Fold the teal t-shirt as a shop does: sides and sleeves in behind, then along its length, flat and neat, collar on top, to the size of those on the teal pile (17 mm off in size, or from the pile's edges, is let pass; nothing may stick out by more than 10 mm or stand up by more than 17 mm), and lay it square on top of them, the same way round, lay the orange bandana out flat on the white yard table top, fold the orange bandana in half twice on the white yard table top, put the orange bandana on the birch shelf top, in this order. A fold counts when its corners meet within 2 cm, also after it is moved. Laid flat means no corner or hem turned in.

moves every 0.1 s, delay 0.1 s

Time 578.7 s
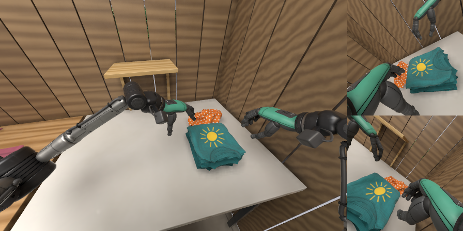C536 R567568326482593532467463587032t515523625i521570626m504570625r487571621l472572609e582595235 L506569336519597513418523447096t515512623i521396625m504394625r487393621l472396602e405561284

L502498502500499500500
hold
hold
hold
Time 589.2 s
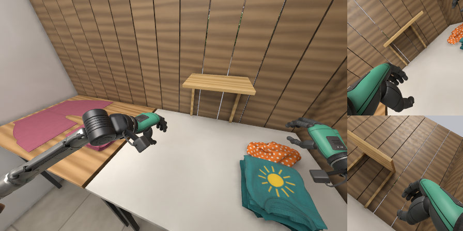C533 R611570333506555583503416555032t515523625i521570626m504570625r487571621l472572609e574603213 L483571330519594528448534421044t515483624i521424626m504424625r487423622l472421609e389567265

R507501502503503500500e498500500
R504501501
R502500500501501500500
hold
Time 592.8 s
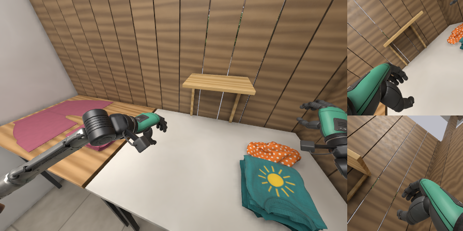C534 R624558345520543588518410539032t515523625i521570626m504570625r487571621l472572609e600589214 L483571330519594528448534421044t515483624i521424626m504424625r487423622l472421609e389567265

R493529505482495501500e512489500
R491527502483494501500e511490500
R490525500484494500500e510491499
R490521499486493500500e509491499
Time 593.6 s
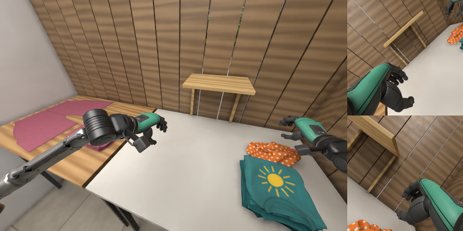C533 R617579345509574567510433573032t515523625i521570626m504570625r487571621l472572609e607582214 L483571330519594528448534421044t515483624i521424626m504424625r487423622l472421609e389567265

R497504499497498500500
hold
hold
hold
R501501501499501501500t500499500i500501500m500501500r500501500l500501500
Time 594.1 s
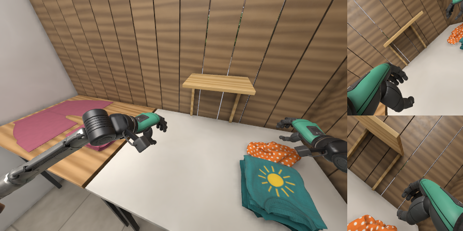C533 R615580345507576564508436576032t515523625i521570626m504570625r487571621l472572609e608581214 L483571330519594528448534421044t515483624i521424626m504424625r487423622l472421609e389567265

R503504502497502501500
R505507503495504502500
R507509505494506502500
R508511506493507502500
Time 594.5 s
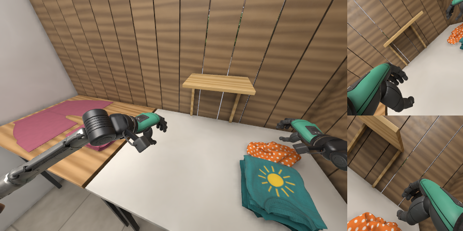C533 R617583346508580560512439579034t515522625i521571626m504571625r487571621l472573609e608582215 L483571330519594528448534421044t515483624i521424626m504424625r487423622l472421609e389567265

R509513506492508502500
R509514506492508502500
R509514505492508502500
R509515505492508502500
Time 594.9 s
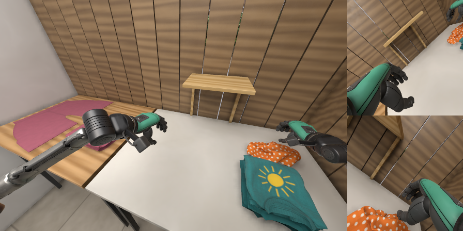C533 R621588348511586550523449583034t515522625i521571626m504571625r487571621l472573609e605584221 L483571330519594528448534421044t515483624i521424626m504424625r487423622l472421609e389567265

R509515505491508502500
R508515505491508502500
R507515504492508502500
R506515503492508502500
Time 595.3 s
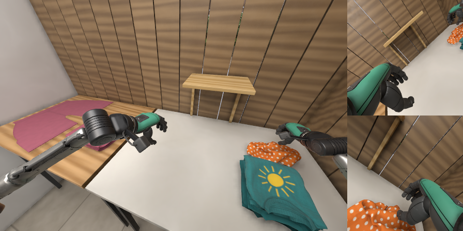C533 R624595349513592538534460585034t515522625i521571626m504571625r487571621l472573609e604585228 L483571330519594528448534421044t515483624i521424626m504424625r487423622l472421609e389567265

R506513503493507502500
R504510502495505502500
R503506501497503501500
R502503500498502500500
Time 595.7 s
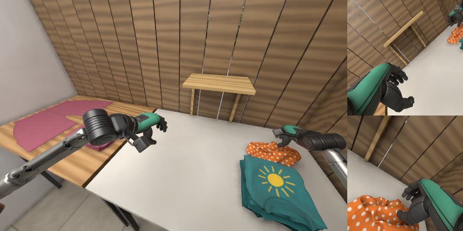C534 R627600350513595529542468585034t515522625i521571626m504571625r487571621l472573609e602585233 L483571330519594528448534421044t515483624i521424626m504424625r487423622l472421609e389567265

hold
R499500500
hold
hold
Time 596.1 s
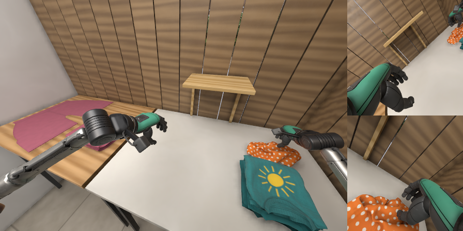C533 R627601350514595527543469585034t515522625i521571626m504571625r487571621l472573609e601585234 L483571330519594528448534421044t515483624i521424626m504424625r487423622l472421609e389567265

R500506501499500501500
R499512502
R499516503498500501500
R499516503498500501500
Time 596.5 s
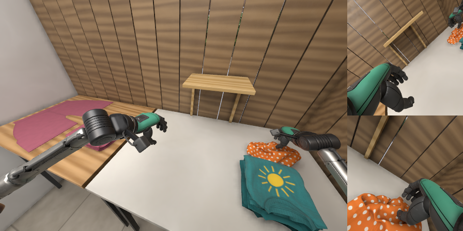C533 R626604350513596526543471585034t515522625i521571626m504571625r487571621l472573609e601585235 L483571330519594528448534421044t515483624i521424626m504424625r487423622l472421609e389567265

R499514502498500501500
R499512502
R499509501499500500500
R499507501499500500500
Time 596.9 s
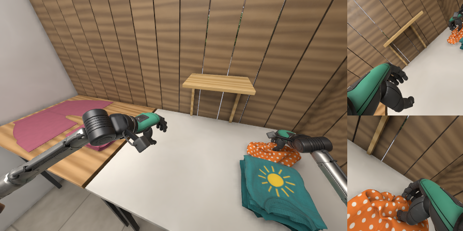C533 R626609351512596524544473586034t515522625i521571626m504571625r487571621l472573609e600586236 L483571330519594528448534421044t515483624i521424626m504424625r487423622l472421609e389567265

hold
hold
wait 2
Rt500505500i500496500m500497500r500498500l500497500
Rt500507500i500494500m500495500r500496500l500495500
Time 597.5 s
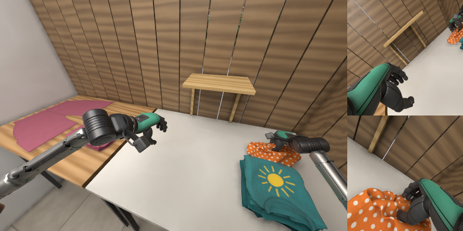C533 R626611352512597523544474586034t515522625i521571626m504571625r487571621l472573609e599586236 L483571330519594528448534421044t515483624i521424626m504424625r487423622l472421609e389567265

Rt500507500i500494500m500495500r500496500l500495500
Rt500507500i500494500m500495500r500496500l500495500
Rt500506500i500494500m500495500r500496500l500495500
Rt500506499i500494499m500495500r500496500l500495500
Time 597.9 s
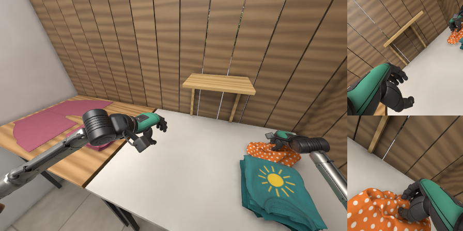C533 R626611352512597523544474586019t515531625i521564626m504565625r487567621l472567609e599586236 L483571330519594528448534421044t515483624i521424626m504424625r487423622l472421609e389567265

Rt500506499i500494499m500495500r500496500l501495500
Rt500506500i500494500m500495500r500496500l501495500
Rt500504500m500495500r500496500l500495500
Rt500504500i500495500m500495500r500496500l500495500
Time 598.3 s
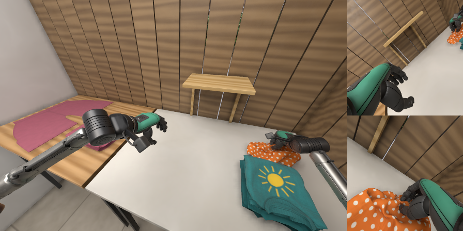C533 R626611352512597523544474586006t515537625i521557626m504559625r487561621l473560609e599586236 L483571330519594528448534421044t515483624i521424626m504424625r487423622l472421609e389567265

Rt500506500i500494500m500495500r500496500l500495500
Ri500494500m500494500r500496500l500495500
Rt500507499i500493498m500494499r500496500l500495500
Rt500508499i500493498m500493499r500495500l500495500
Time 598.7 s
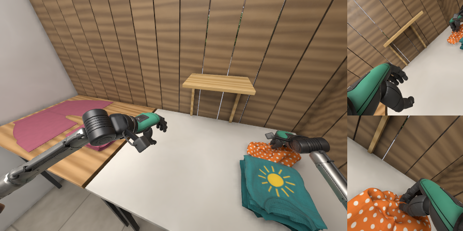C533 R626611352512597523544474586000t515539626i521553626m504554626r487557621l472554609e599586236 L483571330519594528448534421044t515483624i521424626m504424625r487423622l472421609e389567265

Rt500505498i500496499m500497499r500495500l500495500
Rt502519493i498488496m501495497r500492500
Rt504536484i497479491m501490495
Rt506546476i497474487m501487493
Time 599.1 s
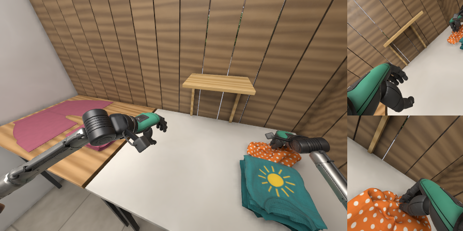C533 R626611352512597523544474586000t514540626i521552626m504551625r487549622l472549609e599586236 L483571330519594528448534421044t515483624i521424626m504424625r487423622l472421609e389567265

Ri497474487
hold
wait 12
R500496500
R500492500
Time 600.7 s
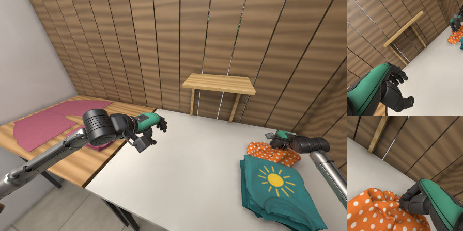C533 R626611352512597523544474586000t515542626i522553626m505551626r487547621l472549609e599586236 L483571330519594528448534421044t515483624i521424626m504424625r487423622l472421609e389567265

R500486500501499500500
R499482500502499499500
R498478500503498499500
R497476501503498499500
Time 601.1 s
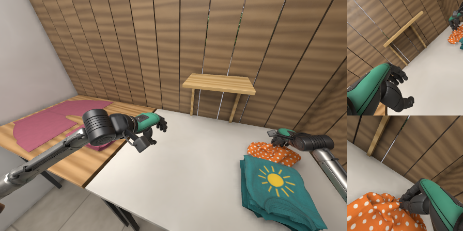C533 R626606352512596524543473586000t515542626i522553626m505551626r487547621l472549609e600586236 L483571330519594528448534421044t515483624i521424626m504424625r487423622l472421609e389567265

R497474501503498499500
R496474501502499499500
R495475500502499499500
R493476500503498499500
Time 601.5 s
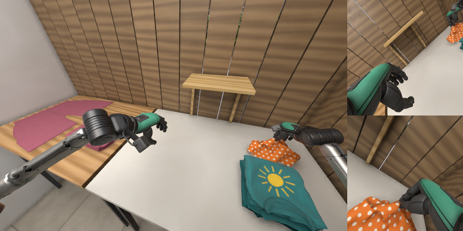C533 R625596352513595528540469586000t515542626i522553626m505551626r487547621l472549609e602584236 L483571330519594528448534421044t515483624i521424626m504424625r487423622l472421609e389567265

R491476500503498499500
R489476500503498499500
R487476499503498499500
R486477499503498499500
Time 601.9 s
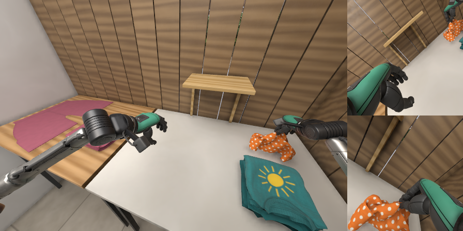C533 R621586352513594532538465586000t515542626i522553626m505551626r487547621l472549609e602583237 L483571330519594528448534421044t515483624i521424626m504424625r487423622l472421609e389567265

R485477499502499499500
R485478499502499499500
R487483499502499499500
R490488499502499499500
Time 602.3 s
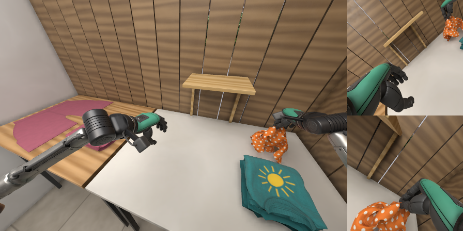C533 R615577352514592536535461585000t515542626i522553626m505551626r487547621l472549609e603582238 L483571330519594528448534421044t515483624i521424626m504424625r487423622l472421609e389567265

R495494499
R498497499
R500499500
hold
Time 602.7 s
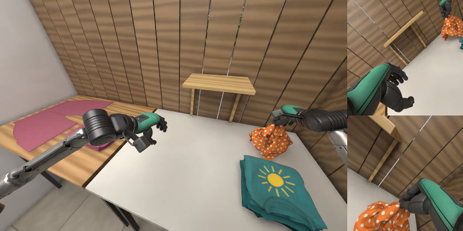C533 R613574352515591538534460585000t515542626i522553626m505551626r487547621l472549609e602582239 L483571330519594528448534421044t515483624i521424626m504424625r487423622l472421609e389567265

hold
hold
hold
hold
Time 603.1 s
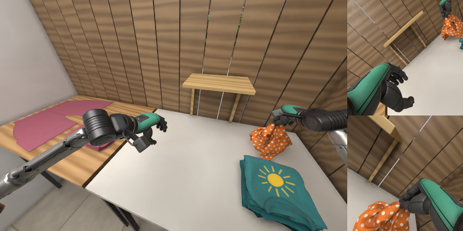C533 R613574352515591538534460585000t515542626i522553626m505551626r487547621l472549609e602582239 L483571330519594528448534421044t515483624i521424626m504424625r487423622l472421609e389567265

hold
hold
hold
hold
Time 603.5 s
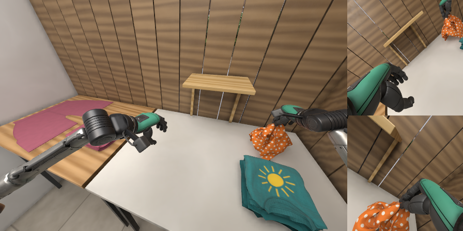C533 R613574352515591538534460585000t515542626i522553626m505551626r487547621l472549609e602582239 L483571330519594528448534421044t515483624i521424626m504424625r487423622l472421609e389567265

hold
hold
hold
hold
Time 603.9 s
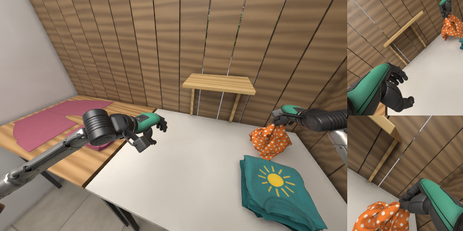C533 R613574352515591538534460585000t515542626i522553626m505551626r487547621l472549609e602582239 L483571330519594528448534421044t515483624i521424626m504424625r487423622l472421609e389567265

hold
hold
hold
hold
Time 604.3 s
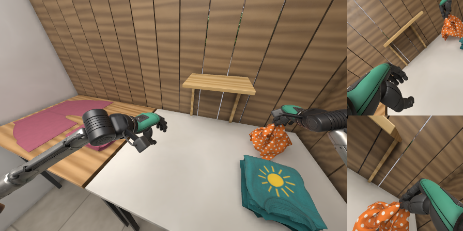C533 R613574352515591538534460585000t515542626i522553626m505551626r487547621l472549609e602582239 L483571330519594528448534421044t515483624i521424626m504424625r487423622l472421609e389567265

R500495499501500500500
R499489499502499499500
R499481499504499499500
R499475498505499498500
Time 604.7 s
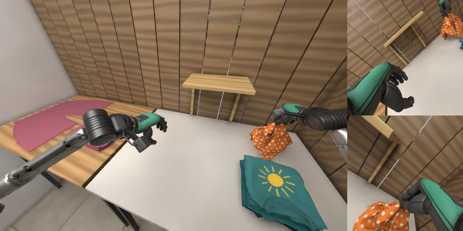C533 R612571351515591539533458584000t515542626i522553626m505551626r487547621l472549609e603582239 L483571330519594528448534421044t515483624i521424626m504424625r487423622l472421609e389567265

R498471497506499498500
R498469497506498498500
R498469497506498498500
R497468496506498498500
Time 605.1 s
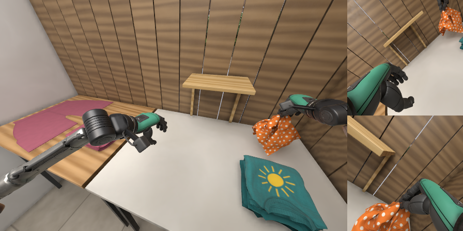C533 R612560351517587547531450581000t515542626i522553626m505551626r487547621l472549609e604580239 L483571330519594528448534421044t515483624i521424626m504424625r487423622l472421609e389567265

R496470496506498498500
R496469496506499498500
R496470495506499498500e505493502
R496470494507498498500
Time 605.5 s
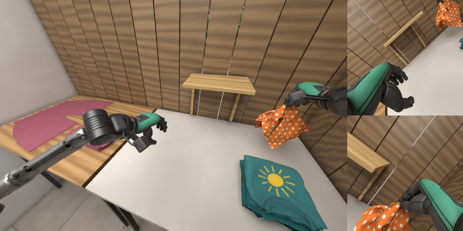C533 R610547349518582554527443577000t515542626i522552626m505551626r487547621l472549609e605578241 L483571330519594528448534421044t515483624i521424626m504424625r487423622l472421609e389567265

R496470494507498498500
R495470494506498498500
R494470493506499498500
R493470492506499498500
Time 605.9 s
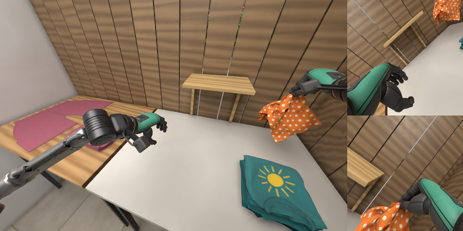C533 R609535347519576562524435573000t515542626i522552626m505551626r487547621l472549609e607576242 L483571330519594528448534421044t515483624i521424626m504424625r487423622l472421609e389567265

R493471492506498498500
R494473492506498498500
R494477493505499498500
R495481494504499499500
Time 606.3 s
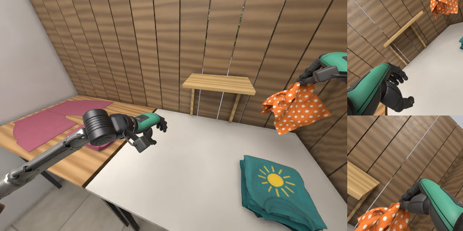C533 R606524344520570568520429567000t515542626i522552626m505551626r487547621l472549609e608573244 L483571330519594528448534421044t515483624i521424626m504424625r487423622l472421609e389567265

R496485496503499499500
R497489497503499499500
R498495498
R500498499
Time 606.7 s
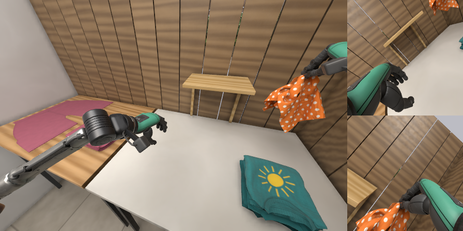C533 R604518343520567571518426565000t515542626i522552626m505551626r487547621l472549609e608572245 L483571330519594528448534421044t515483624i521424626m504424625r487423622l472421609e389567265

hold
hold
hold
hold
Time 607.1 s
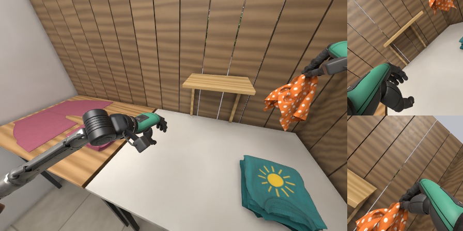C533 R604518343520567571518426564000t515542626i522552626m505551626r487547621l472549609e608572245 L483571330519594528448534421044t515483624i521424626m504424625r487423622l472421609e389567265

hold
hold
hold
hold
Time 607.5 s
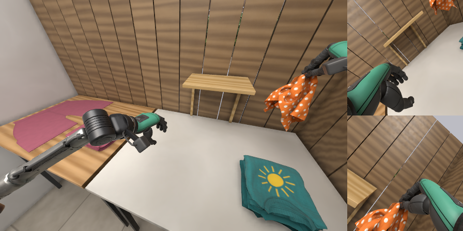C533 R604518343520567571518426564000t515542626i522552626m505551626r487547621l472549609e608572245 L483571330519594528448534421044t515483624i521424626m504424625r487423622l472421609e389567265

hold
hold
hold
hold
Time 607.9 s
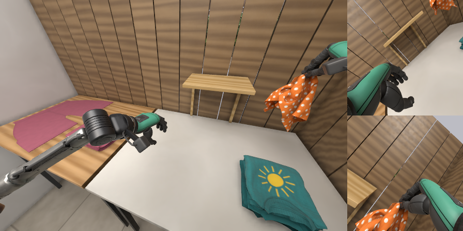C533 R604518343520567571518426564000t515542626i522552626m505551626r487547621l472549609e608572245 L483571330519594528448534421044t515483624i521424626m504424625r487423622l472421609e389567265

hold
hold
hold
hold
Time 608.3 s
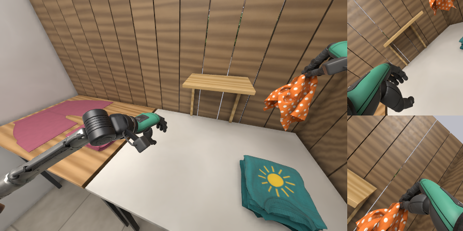C533 R604518343520567571518426564000t515542626i522552626m505551626r487547621l472549609e608572245 L483571330519594528448534421044t515483624i521424626m504424625r487423622l472421609e389567265

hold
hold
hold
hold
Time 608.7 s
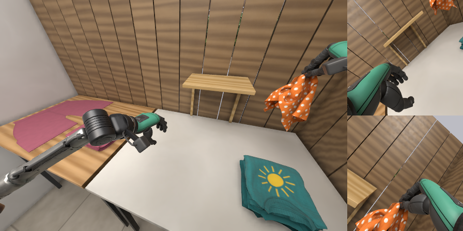C533 R604518343520567571518426564000t515542626i522552626m505551626r487547621l472549609e608572245 L483571330519594528448534421044t515483624i521424626m504424625r487423622l472421609e389567265

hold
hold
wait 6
B500501500
B498506497
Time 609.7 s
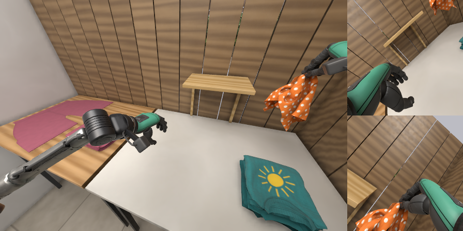C533 R604518343520567571518426564000t515542626i522552626m505551626r487547621l472549609e608572245 L483571330519594528448534421044t515483624i521424626m504424625r487423622l472421609e389567265

B494515491
B490525485
B486533480
B484540476
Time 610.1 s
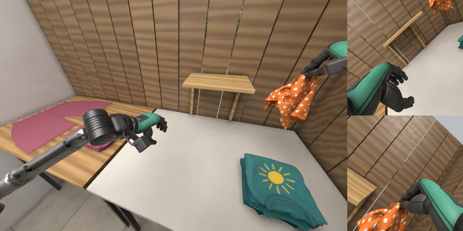C534 R604519343520567571519426565000t515542626i522552626m505551626r487547621l472549609e607572244 L483571330518594528448534421044t515483624i521424626m504424625r487423622l472421609e388567265

B482546473
B481549471
B481550471
B482548471
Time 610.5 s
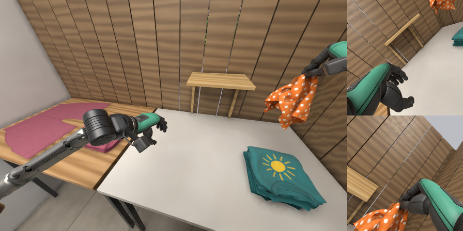C533 R604518343520567572518426564000t515542626i522552626m505551626r487547621l472549609e608572245 L483571330519594528448534421044t515483624i521424626m504424625r487423622l472421609e389567265

B483545473
B484540476
B487533481
B490524485
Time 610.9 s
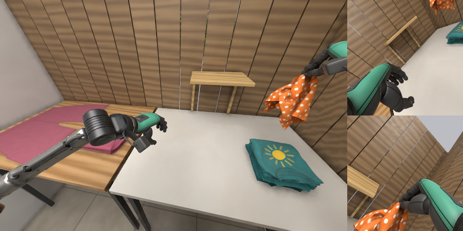C533 R604518343520567572518426564000t515542626i522552626m505551626r487547621l472549609e609572245 L483571330519594528448534421044t515483624i521424626m504424625r487423622l472421609e390567266

B494515491
hold
hold
hold
